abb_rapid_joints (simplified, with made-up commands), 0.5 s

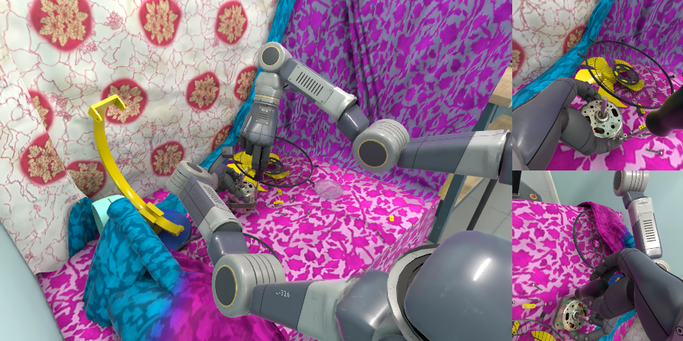R joints -11 80 4 30 31 -114 -108, 602 -27 190, 19 1 -98, -60 79 -11, 22, tips 15 27 124, 24 64 125, 6 63 125, -10 43 56, -21 38 54. L joints 3 63 -31 28 75 -60 -14, 676 -16 60, -27 -58 -77, -91 42 0, 68, tips 15 -5 125, 24 -88 126, 6 -89 126, -10 -43 56, -22 -41 51. Torso joints 480. Camera 73 441 675, 61 -52 -59, -66 -75 -2
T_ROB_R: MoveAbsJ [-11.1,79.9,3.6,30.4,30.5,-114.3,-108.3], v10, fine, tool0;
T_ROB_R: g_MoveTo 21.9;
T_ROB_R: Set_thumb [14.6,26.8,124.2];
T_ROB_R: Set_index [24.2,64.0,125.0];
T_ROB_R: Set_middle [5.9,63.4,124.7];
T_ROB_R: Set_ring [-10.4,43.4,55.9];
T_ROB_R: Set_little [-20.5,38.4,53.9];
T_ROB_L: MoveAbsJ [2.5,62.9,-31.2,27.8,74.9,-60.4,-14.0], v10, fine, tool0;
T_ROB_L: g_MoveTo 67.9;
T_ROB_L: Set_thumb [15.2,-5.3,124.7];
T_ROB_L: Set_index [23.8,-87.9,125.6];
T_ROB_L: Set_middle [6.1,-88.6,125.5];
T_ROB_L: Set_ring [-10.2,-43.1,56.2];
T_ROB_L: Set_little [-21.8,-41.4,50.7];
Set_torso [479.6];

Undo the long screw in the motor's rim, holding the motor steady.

T_ROB_R: MoveAbsJ [-11.0,80.9,3.4,28.4,30.4,-113.3,-108.9], v20, fine, tool0;
T_ROB_R: g_MoveTo 6.6;
T_ROB_R: Set_thumb [16.4,40.4,120.1];
T_ROB_R: Set_index [22.9,56.3,122.7];
T_ROB_R: Set_middle [5.8,58.6,123.0];
T_ROB_R: Set_ring [-10.6,43.6,55.3];
T_ROB_R: Set_little [-19.7,38.4,54.3];
T_ROB_L: MoveAbsJ [2.5,62.9,-31.3,27.8,74.9,-60.5,-14.0], v10, fine, tool0;
T_ROB_L: g_MoveTo 52.9;
T_ROB_L: Set_thumb [17.9,-48.3,116.7];
T_ROB_L: Set_index [22.2,-66.9,124.0];
T_ROB_L: Set_middle [6.2,-66.6,120.8];
T_ROB_L: Set_ring [-10.6,-42.6,55.9];
T_ROB_L: Set_little [-21.4,-41.4,50.6];
